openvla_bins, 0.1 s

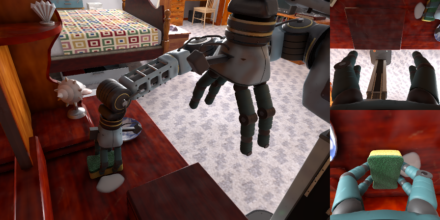R -175 151 644, -22 85 48, 41 53 -75, 49, tips 19 -32 132, 19 33 131, -19 33 132, -19 -33 132. L 103 15 369, -6 83 55, -48 -51 71, 112, tips 19 66 131, 19 -66 131, -19 -66 131, -19 66 131. Camera 519, 6 -83 -55

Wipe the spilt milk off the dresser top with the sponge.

133 134 119 128 128 128 78 128 128 128 128 128 128 128 128 128 128 128 128 128 128 128 128 128 128 255 128 128 128 128 128 128 128 128 128 128 128 128
